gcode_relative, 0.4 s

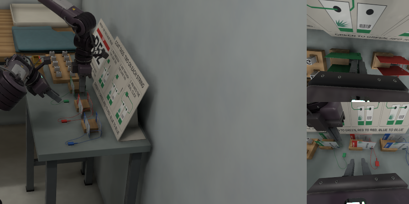R 464 -41 66, 70 10 -71, 14 -99 0, 21. L 580 65 40, 0 -1 -100, 0 -100 1, 3. Base. Camera 200 -1716 1050, 32 81 -50, 95 -30 12

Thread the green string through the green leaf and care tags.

T2 G91 G1 X2.0 Y0.0 Z0.0 A0.0 B0.1 C0.0 S11.0
